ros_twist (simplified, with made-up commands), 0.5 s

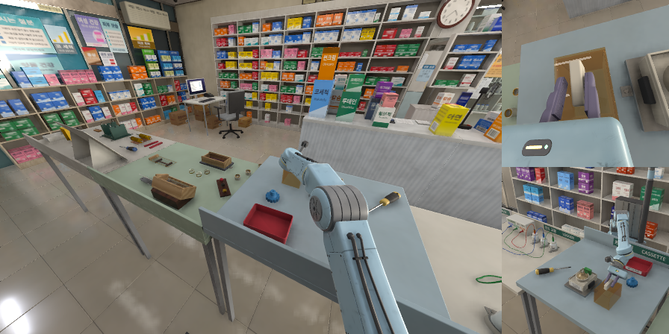R 787 354 116, 86 -2 -51, -2 -100 0, 28. Base. Camera 19 226 552, 75 39 -53, 46 -89 0

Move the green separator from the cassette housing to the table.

twist: {linear: {x: 0.000, y: 0.000, z: 0.044}, angular: {x: 0.00, y: 0.00, z: 0.00}}
gripper: {position: 0.028}
cmd_vel: {linear: {x: 0.000, y: 0.000}, angular: {z: 0.000}}
